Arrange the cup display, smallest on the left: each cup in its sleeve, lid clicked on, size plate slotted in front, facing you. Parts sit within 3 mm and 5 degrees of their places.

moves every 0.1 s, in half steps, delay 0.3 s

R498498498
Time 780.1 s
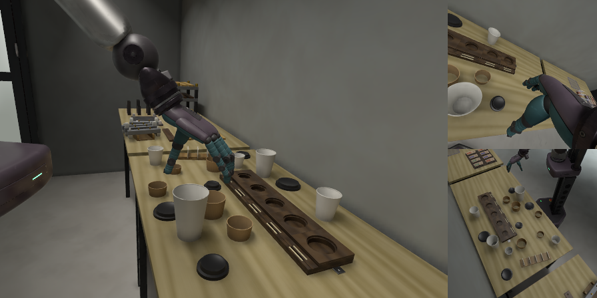C518 R489553376500600500600500497096t515488623i521606624m504606625r487607622l472604602e399439372

hold
Ri501500500r500489501l500498501
Ri502500500m501500500r500458494l502476507
Rm502500500r502436467l506446496
Rm502500500r503448447l507438468
Ri501500500r502476454l504461454
Rr501496475l502487462
Rl500501484
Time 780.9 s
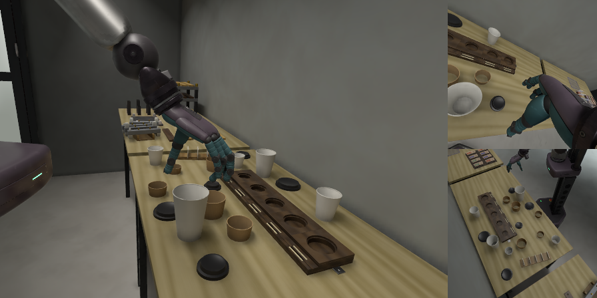C518 R489553376500600500600500497096t515488623i523605624m505606625r488565615l474579609e399439372

Rr500500498l501500495
R497494496r500500498
R497482496l500500498e502484500
R498464498e502464500
R500446498l500500499e500448500
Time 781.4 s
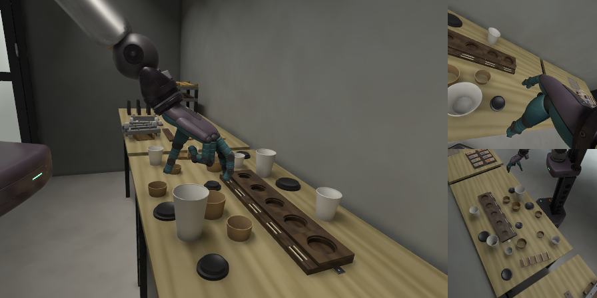C518 R489553376500600500600500497096t515488623i524605624m506606625r490540568l478539562e399439372

R500434498e493442497
R498432498e491442495
R497438496e496444499
R497442496e498444498
R498446498e500446500
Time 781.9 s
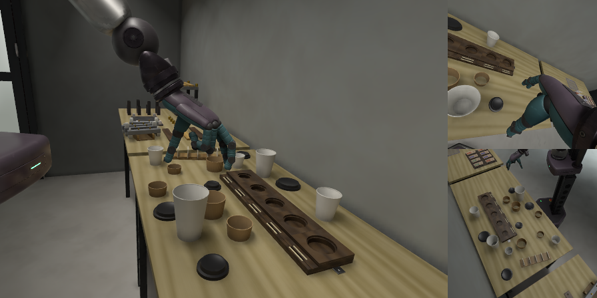C518 R489546376500600500600500497096t515488623i524605624m506606625r490540566l478539560e398433371

R498446498e500446500
R498452498e505448503
R498464498e511454506
hold
hold
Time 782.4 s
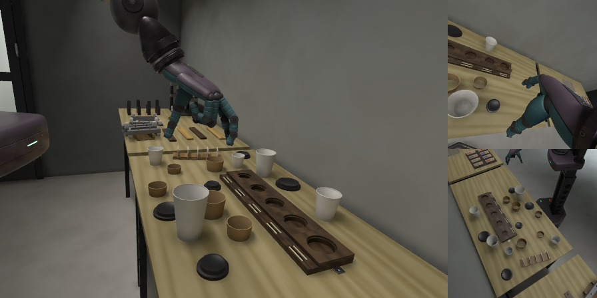C518 R489533376500600500600500497096t515488623i524605624m506606625r490540566l478539560e397421371

hold
hold
hold
B502503503
B506511508
B511521515
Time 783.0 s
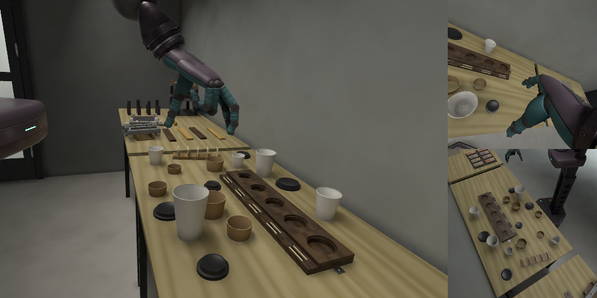C518 R489529376500600500600500497096t515488623i524605624m506606625r490540566l478539560e399415372

B516531522
B520539528
B524546533
B526552537
B528557541
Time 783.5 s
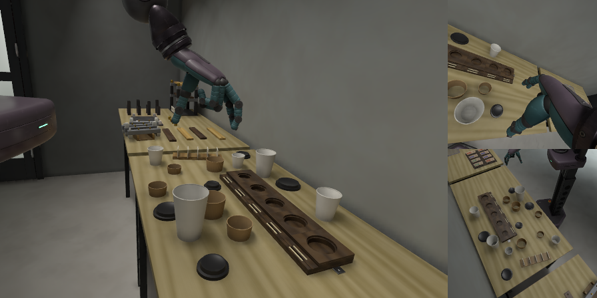C518 R492529387500600500600500501096t515488623i524605624m506606625r490540566l478539560e402415380

B529560544
B531562546
R498498498 B531563545
B530562544
B529559542
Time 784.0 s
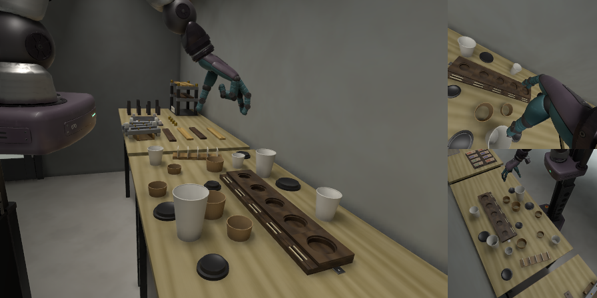C518 R500529432500600500599500515096t515488623i524605624m506606625r490540566l478539560e412415412

B527554540
B524548536
B521541530
B518534524
B513525518
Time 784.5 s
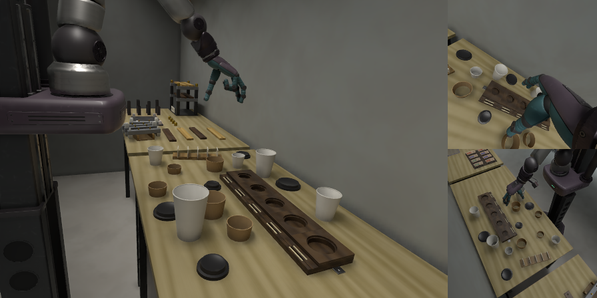C518 R501529484500600499595500530096t515488623i524605624m506606625r490540566l478539560e417415449

B508516512
hold
hold
hold
hold
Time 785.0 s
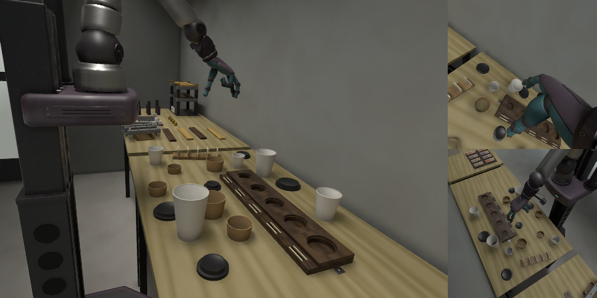C518 R498529510500600499592500538096t515488623i524605624m506606625r490540566l478539560e417415468

hold
hold
hold
hold
R493508495
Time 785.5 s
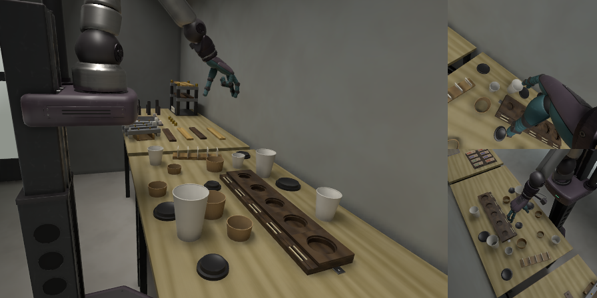C518 R498529510500600500592500538096t515488623i524605624m506606625r490540566l478539560e417415469

R487520496t500505501i500493501m500494500
R473544496t500512501i500485501m500488500
R461566496500496500500t500512501i500486501m500488500
R447592496500488500500t500512500i500490500m500488500
R437610497500476500500t500505500i500496500m500495500
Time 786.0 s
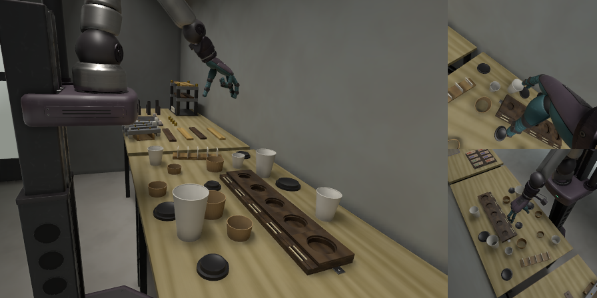C518 R498530510500600500592500538096t515489623i524604625m506605625r490540566l478539560e417416470

R429620499500466500500t500504500m500495500
R425624499500458500500t500509500i500496500m500496500r500500499l500500499
R421624500502454500500t500502500i500501500m501500500r500501500l501500500e594564585
R417624502502452502500i500501500m500499500e590584602
R415624501502452502500e582602611
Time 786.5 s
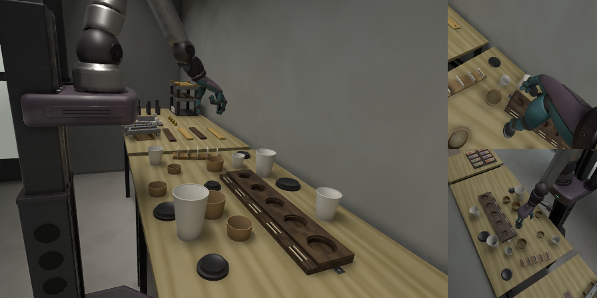C518 R489546510500600499589500545071t515503624i524588626m506591625r490540566l478539560e426419478

R417622499502454502500e572620616
R419622496502460502500
R420618494502468502500
R430606492
R442590493502490500500
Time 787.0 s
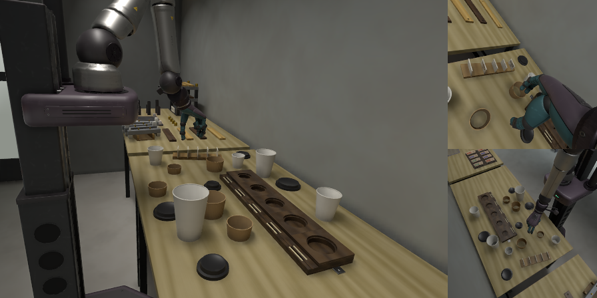C518 R473572511501600499570500572067t515506624i524588626m506588625r490541566l479539560e444436499

R463568494
R479548493
R491528495500500500500
R495514497
R498506498
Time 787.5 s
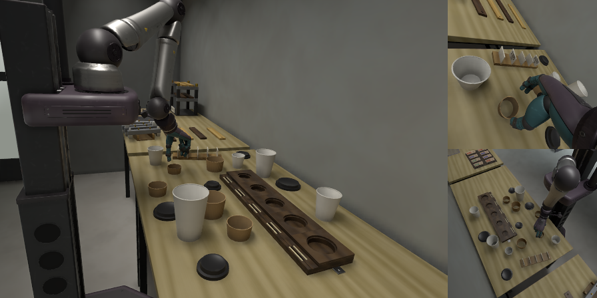C518 R458596510500600500556500583067t515506624i524589626m506588625r490541566l479539560e450463517

hold
hold
hold
hold
hold
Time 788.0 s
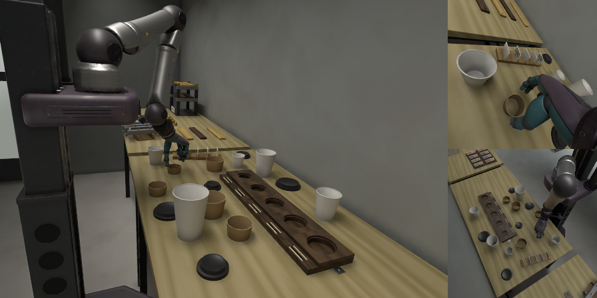C518 R457600510500600500556500583067t515506624i524589626m506588625r490541566l479539560e450468519

R499498496
hold
R499498494
R499498496
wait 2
R498506498t500501500i500501500
R498514498t500505500i500498500m500498500r500500499l500500499
R498524498t500501500m500499500r500499500l499500500
R498528498t500504500i500498500m500498500r500500499l500500499
R500526498t500504500i500497500m500495500r500500501l500500501
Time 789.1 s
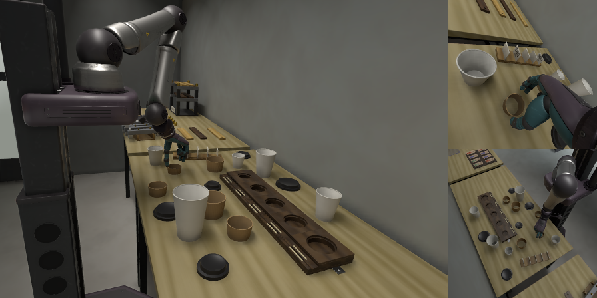C518 R457600510500600500556500583067t515506624i524589626m506588625r490541566l479539560e451468519

R500522498t500505500i500496500
R500516498t500505500i500496500m500495500e495520509
Ri500496500m500496500
R498506498t500499500i500499500m500499500
R500500498t500503500i500499500m500498500r500500499l500500499
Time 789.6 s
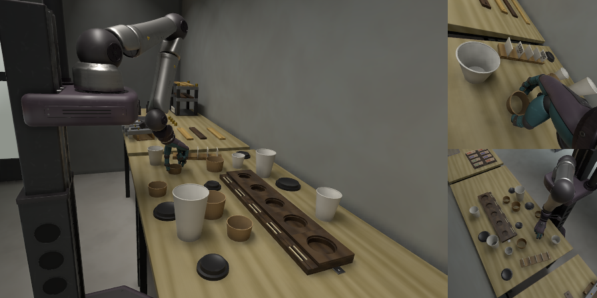C518 R457605510500600500556500583056t515512624i524584626m506583625r490540566l479539560e452474521

R500492498t500507500i500498500m500497500r500500497l501500497
R501480496
R515468492t500507499i500496499m500495499r500500497
R532460487m500494499r500500497l500500497
R562458482500496500500t500506499i500496500r500500497
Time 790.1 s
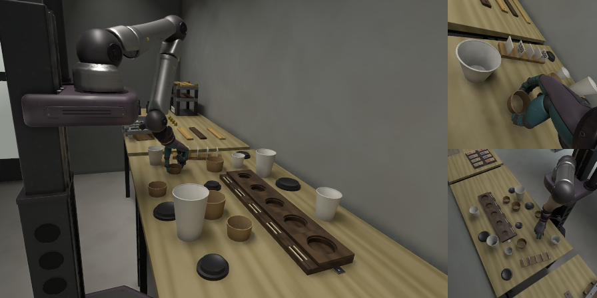C518 R457606510500600500556500583052t515514625i524582626m506581626r490540565l479539558e451475522

R590460478498490500500t500507499r500500497
R611466475498484502500m500496499r500500497l500501498
R623470473496478503500e568450427
R629476472494472503500t500505500i500498500m500497500r500501498e566460425
R634480474494468503500t500503500i500499500m500498500e560470430
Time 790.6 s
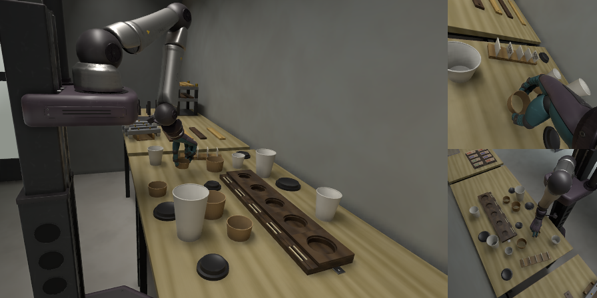C518 R467598508500600499553501585050t515515624i524580626m506579625r490540561l479539555e456466515

R634484474494466501500t500502500r500501501
R636486475494466501500m500499500r500501502l500500501
R634490476492466501500t500502500i499500500r500500503l500500502
R634494476492468501500l500499503
R626498477492470501500m500498499r500500502
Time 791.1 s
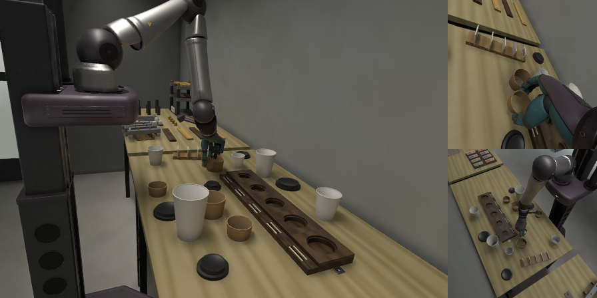C518 R494594503498600496535504594050t515515624i524580626m506580626r490541559l479540554e469458501

R614502479494474501500t501506500i500498500m500497499l501500501
R593508484496480501500t501507500i500497500m500496499r499500499l501501498
R569514487r499500497
R541518492t500507499i500496499m500495499
R519520495t500506499i500497499m500496499r500501498l500501498
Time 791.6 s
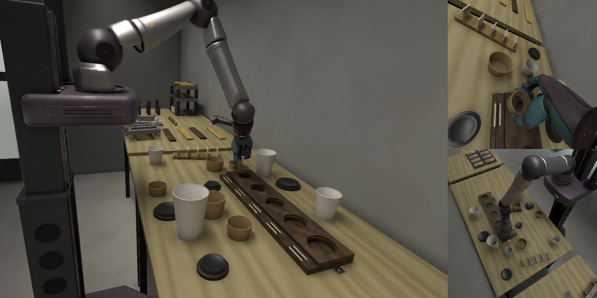C518 R520594499498600491514509599050t515515624i523581626m506580625r490541562l479540556e479463492

R506516497t500505500i500498500m500497500l500500499
Rt500504500i500499500m500498500
R500504500t500503500r500500501l500499501
Rt500502500i500499500m500498500r500499502l501499502
Rr500499503l501499503
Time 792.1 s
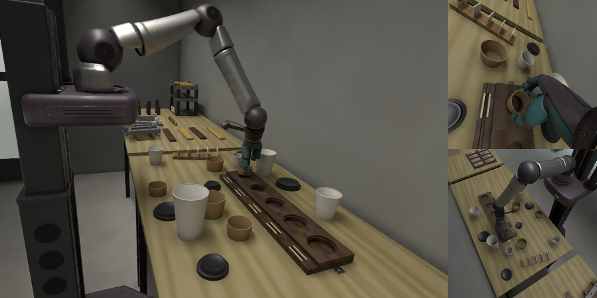C518 R528597497498599490511510599050t515515625i523580625m506579625r490542559l478541553e483469491

R498500498m500499500
Rm500498499r500500502
Rt500504499
Rt500505499m500497499r500500499
Rt500507499i500498500l500501499
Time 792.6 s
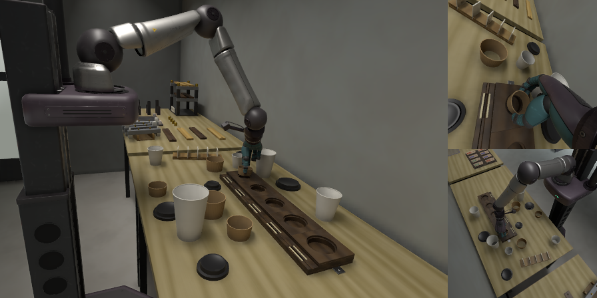C518 R528598498499599490511510599050t515514625i523580625m506579626r490541562l479539556e484470491

R498498498500500498500i500497500m500496500r500500497l500501498
R497500496499498494500
Rr500501498l500501498
R497502496499500492500t500505500i500498500m500497500
R499504496t500504500i500499500m500498499
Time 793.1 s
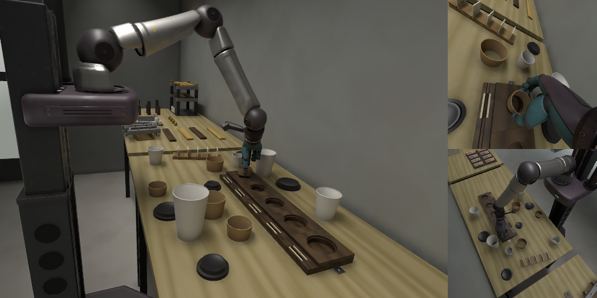C518 R528598497499599490511510599050t515515624i524580625m506579625r490541561l479540555e484470491

R500506498t499503500r500500501l501499501
R500506498t499502500r500499502l501499502
R500506500i500500499m500499500r500499503
R498502502t500502500l500499502
R499500504t501505500i500499500m500498500l500500501
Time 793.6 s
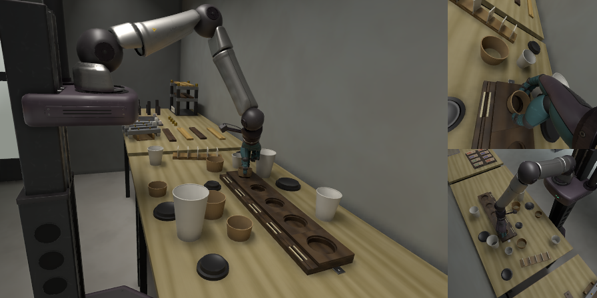C518 R528599497503599489511510599050t515515624i524580626m506579625r490542560l479540554e483470491

R498500502504500499500t501507499i500498500m500496499r500500499
R500502498510500498500i500497500r500501498l500501498
R499504492514500500500
R498506490516500500500t500504500i500498500m500498500
R498506490514500498500t500501500i500499500m500499500r500500501l500500501
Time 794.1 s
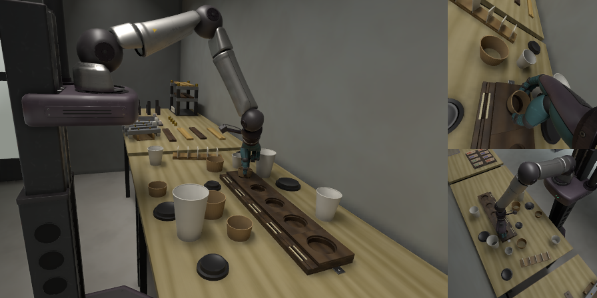C518 R528599498503599490511510599050t515515624i524580625m506579625r490541562l479540556e483470491

Rt500499500i500501500m500501500r500499501
R497502494t500497500i500504500m500503500
Rt500495500i500506500m500506500
Rt500488500i500511500m500511500r500500502l500500501
Rt500490500i500508500m500509500l500500502
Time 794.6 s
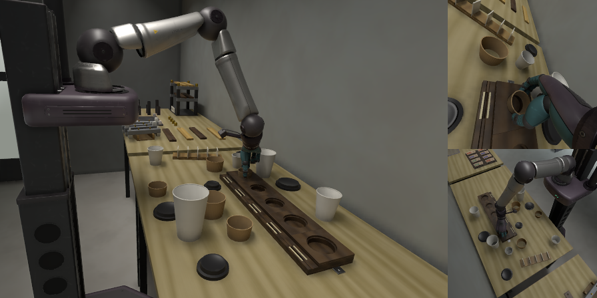C518 R528601497504600499511501599051t515514624i524580625m506580625r490541561l478540556e487472487

hold
Rt500498500r500500502
R500492498l500500501
R498482498r500500502
R496468499r500499502l501499502
R491454497e481466507
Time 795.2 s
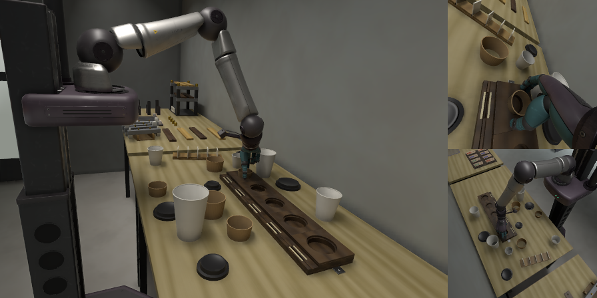C518 R528601497504600499511500599074t515502624i524591625m506591625r490541564l478540558e487472486

R476444491500496500500
R453444483500490502500
R423454471500478502500
R397466459500464502500
R379478450500454502500
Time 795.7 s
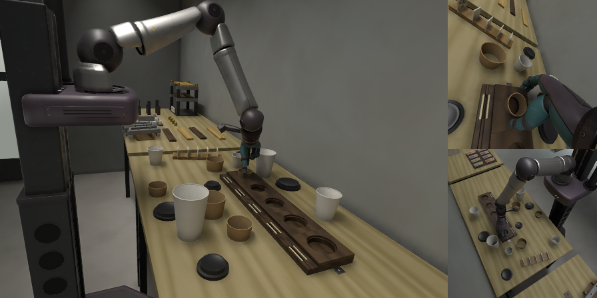C518 R526594497504600499511500599074t515502624i524591625m506591625r490540566l479539560e484467487

R370488443500446502500
R366496442501442504500
R365504440501438504500
R367508437499438504500
R369512435499438504500
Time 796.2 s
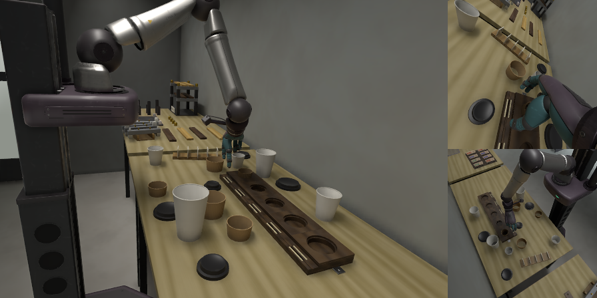C518 R507588489504600500487500599074t515502624i524591625m506591625r490540566l479539560e480458486

R368514433499438504500
R368516431499440504500
R372518430498446502500e505526517
R376520432498452502500
R389522438498464502500
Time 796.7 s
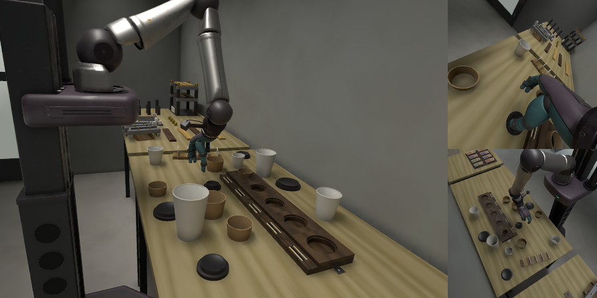C518 R480589477502600501446500584074t515502624i524591625m506591625r490540566l479539560e480457486

R407524449498476502500
R431526462
R460528478
R480524489
R493518495
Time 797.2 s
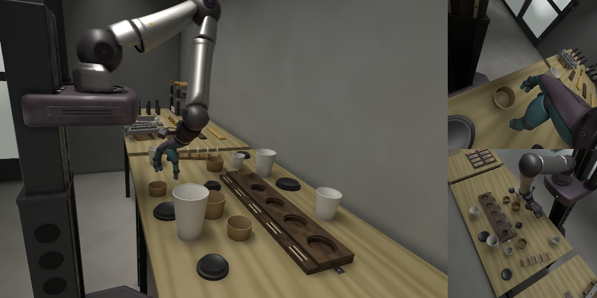C518 R455593464500600500423500563074t515502624i524591625m506591625r490540566l479539560e482463488

hold
hold
R500502498
hold
hold
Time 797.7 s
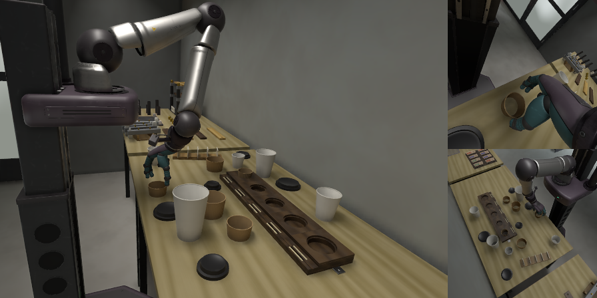C518 R450598461500600500421500562074t515502624i524591625m506591625r490540566l479539560e486469487

hold
R498506498i500499500
R496514499t500505500i499496500m500497500r500500499l500500499
R498524498t501500500i500499500m501500500r499500500l500499500
R498528500t500505500i500497500m500497500r500500499l500500499
R498528500t500504500i500494500m500495500r500501500l500500501
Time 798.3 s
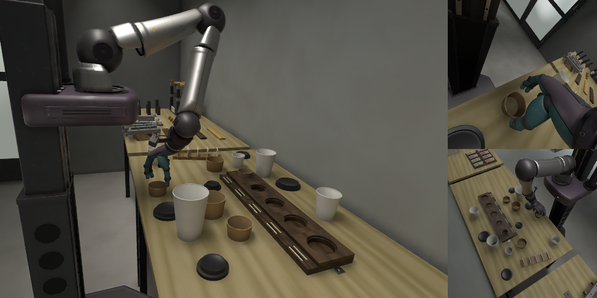C518 R450598461500600500422500562074t515502624i524591625m506591625r490540566l479539560e486470487

R498524500i500494500
R498516498t500504500i500495500m500495500
R499510496t500504500m500496500
R500506498t500503500m500499500l500500499
R500502498t500506500i500496500m500498500r500500497l501500497
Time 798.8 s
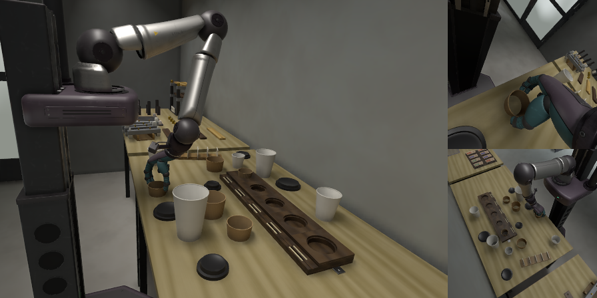C518 R450604462500600500422500562063t515507624i524584625m506586625r490540566l479539560e488475486

R500494498
R502486498t501507500i499495500m500496499
R510482500t501507500i499494500r500500497l500500497
R527482504
R555482506t501508500r500500497
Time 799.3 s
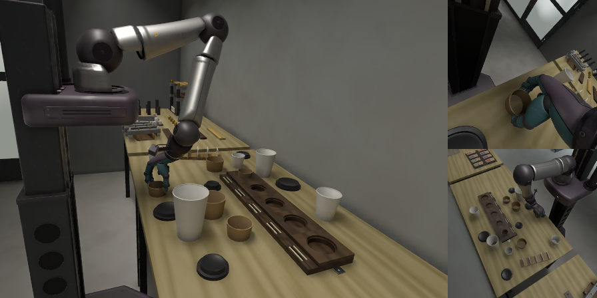C518 R450605462500600500422500562058t515510624i524583625m506583625r490541564l479539558e489476486

R584482507500502500500i500496500m500498500r500500497l500501498
R610480507500514498500
R628480505500528498500
R640482503497550496500r499501499l500501499
R644482504495566497500
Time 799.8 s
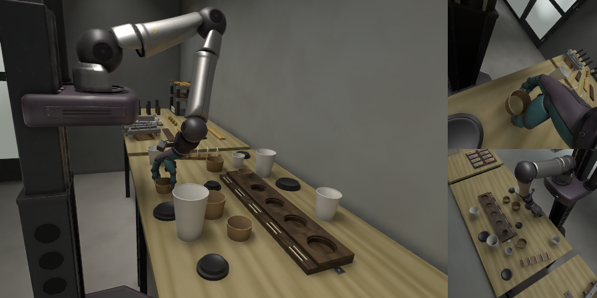C518 R456601462500600500422500562056t515510625i524581625m506582625r490540560l479539555e486471487

R646482504495580497500
R645482508495588497500r500501499l500500499
R645480508495592497500
R645480512493594497500
R646480516493590497500
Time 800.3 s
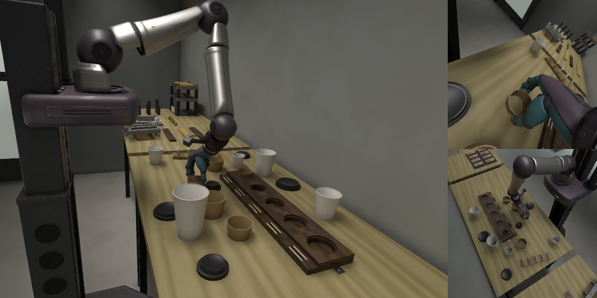C518 R486598464501600497447503585055t515511625i524582625m506582625r490541558l478541553e488468481

R643480521494586499500t500506500i499495500
R637482524496570499500
R626486527496552499500
R603496527498530498500
R579506524
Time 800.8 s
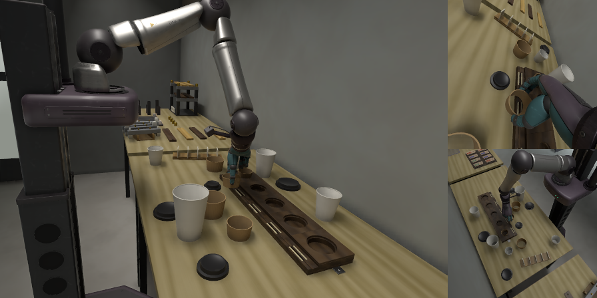C518 R516594467498600493508508599055t515511625i524582625m506582625r490542557l478541552e489465477

R549518517500506498500
R526524508
R509520503
R500512500
hold
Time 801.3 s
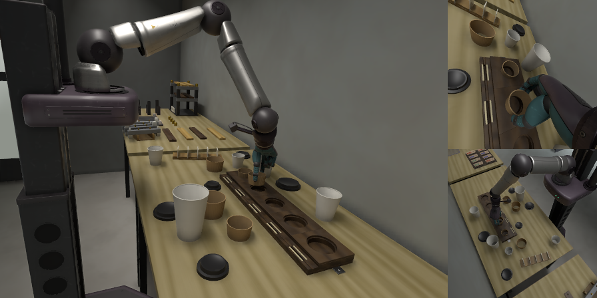C518 R536593471496600491531509595055t515511625i523581626m506582625r490542557l478541552e490469478

R498502498
hold
hold
hold
R500500498501500504500
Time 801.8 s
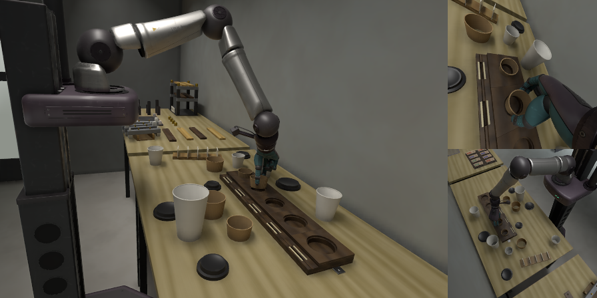C518 R538596472497600491532509594055t515511625i523581626m506582625r490542557l478541552e491472478

R500500498501500508500
R501500496502500510500
R501500496502500510500
R502502498
R500506500
R498508500
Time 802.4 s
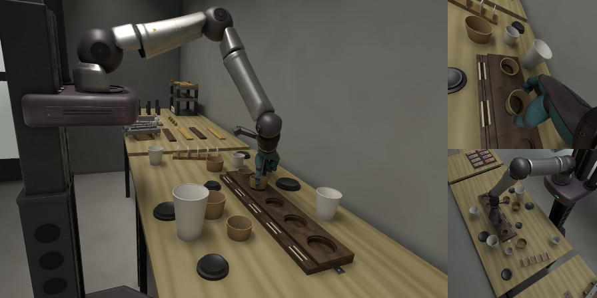C518 R538597472493599492532510594055t515511625i523581626m506581625r490542557l478541552e491473478

R498506502
R501502504
R501500506
R500500502504500497500
R498502498510500497500
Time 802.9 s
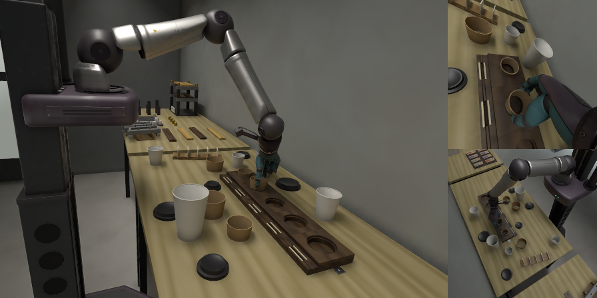C518 R538598472491599492531510594055t515511625i523581626m506581625r490542557l478541552e492475478

R497504492514500496500
R497506490514500496500t500505499i500497499m500499500
R497504490512500496500t500502500i500499500
R497504494t500499500i500501500m500501500
R497502496t500497500i500503500m500503500
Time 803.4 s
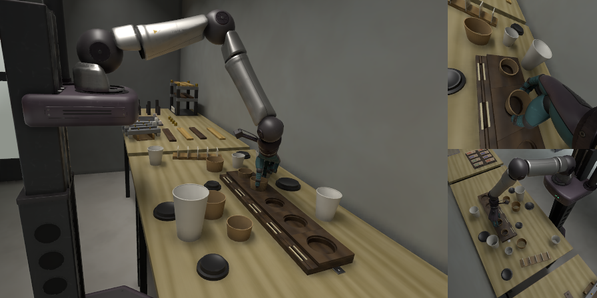C518 R538599473492600497531505595055t515511625i523581626m506581625r490542557l478541552e493475476

Rt500495500i500505500m500506500
Rt500488500i500512500m500511500r500499504l500499503
Rt500491500i500510500
hold
Rr500500502l501500502
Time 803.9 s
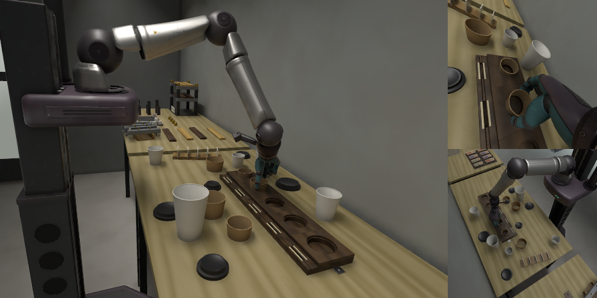C518 R538599472494600501531501595063t515507625i523585625m506586625r490542557l478541552e495476473

Rm500501500r500500502
Rl500500502
Rr500500502l500500502
Rr500500502
Rr500500502l500500502
Rr500500502
Rl501500501
Rr500499501
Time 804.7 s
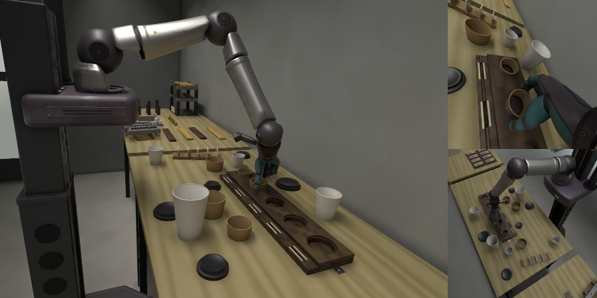C518 R538600472494600501531501595079t515499625i524594625m506594625r490541565l478540558e495476473

Rl501499501
R498494500
R498484500
R498470498
R499456496
R498450484t500499500i500501500m500501500
R493450465
R484456438
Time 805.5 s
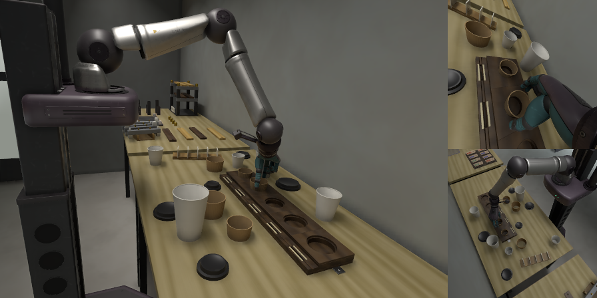C518 R538597472494600501531501595079t515499625i524594625m506594625r490540566l479539560e494475473

R474466409
R465478388500504500500
R460488373500508498500
R458498369499512496500
R454506367499516496500
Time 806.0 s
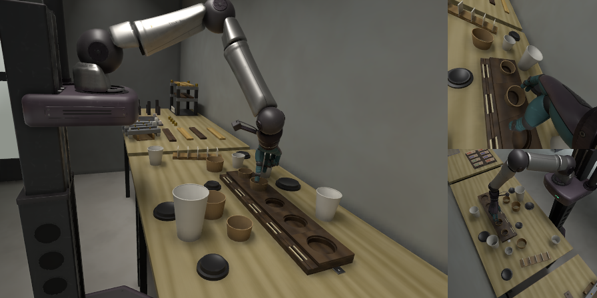C518 R536588461494600501531501595081t515498625i524595625m506595625r490540566l479539560e492468470

R452512370499520494500
R450516372499522494500
R450518374497520494500
R451518378497518494500e511524427
R453520392497514496500
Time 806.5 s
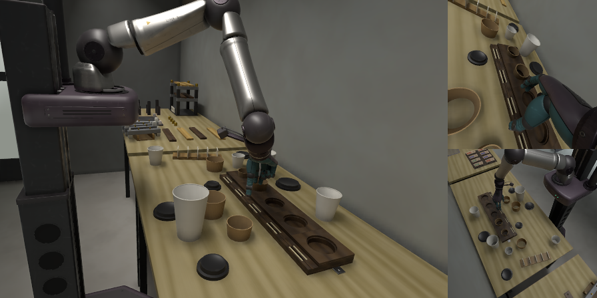C518 R527588435497600501541500591081t515498625i524595625m506595625r490540566l479539560e495467456

R460522413500508498500
R472524437
R483526466
R492522485
R497516496
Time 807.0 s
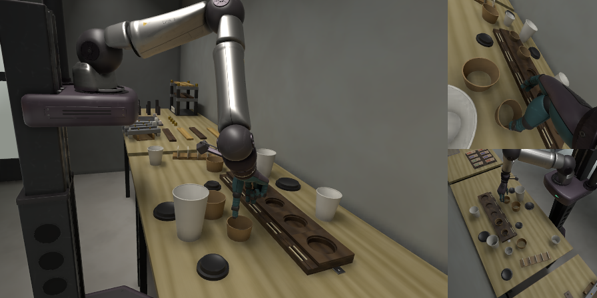C518 R518593412500600500550500586081t515498625i524595625m506595625r490540566l479539560e497471441

hold
R498502500
hold
hold
hold
